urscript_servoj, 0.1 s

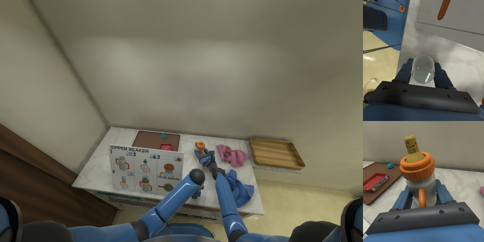R joints 0 -3 79 80 -21 94, 593 -132 51, 88 37 -29, 38 -92 0, 57. L joints -48 5 93 0 -97 -40, 337 -74 18, 0 0 -100, 100 2 0, 54. Torso joints 791. Base. Camera 110 0 858, 69 0 -72, 0 -100 0
servoj([-0.0070, -0.0544, 1.3761, 1.3877, -0.3737, 1.6461]) # right
rq_move(101) # right
servoj([-0.8450, 0.0815, 1.6203, -0.0001, -1.6979, -0.7012]) # left
rq_move(110) # left
set_torso([0.791])
set_base([0.000, 0.000, 0.0000])

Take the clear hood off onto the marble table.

servoj([-0.0070, -0.0536, 1.3746, 1.3894, -0.3739, 1.6447]) # right
rq_move(127) # right
servoj([-0.8449, 0.0820, 1.6188, -0.0001, -1.6972, -0.7014]) # left
rq_move(61) # left
set_base([0.000, 0.000, -0.0006])
